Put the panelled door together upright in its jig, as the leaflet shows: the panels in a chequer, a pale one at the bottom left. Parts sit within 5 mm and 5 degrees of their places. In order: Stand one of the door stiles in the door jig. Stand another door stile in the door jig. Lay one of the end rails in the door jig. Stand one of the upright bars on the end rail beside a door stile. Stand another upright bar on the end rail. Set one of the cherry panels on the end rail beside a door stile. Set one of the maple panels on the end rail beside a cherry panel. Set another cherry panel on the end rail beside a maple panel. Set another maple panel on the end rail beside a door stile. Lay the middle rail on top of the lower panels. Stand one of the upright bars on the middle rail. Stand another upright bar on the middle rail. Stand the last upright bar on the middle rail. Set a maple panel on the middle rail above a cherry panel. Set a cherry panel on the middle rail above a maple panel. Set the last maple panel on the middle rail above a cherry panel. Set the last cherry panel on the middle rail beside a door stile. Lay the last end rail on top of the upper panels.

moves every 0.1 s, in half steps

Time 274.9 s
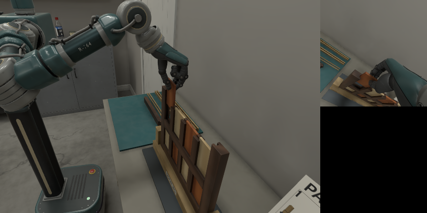C531 R512561384503600500594497533001t515539624i524555625m506555625r490543556l478541551e417545349

R497560502499498498500
R498560501
R498554501e488500493
R497544502500498500500
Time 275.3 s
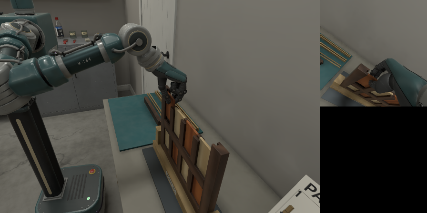C531 R512574384503600500594497534001t515539624i524555625m506555625r490543556l478541551e413547347

R497530502
R497520502
hold
R497502502
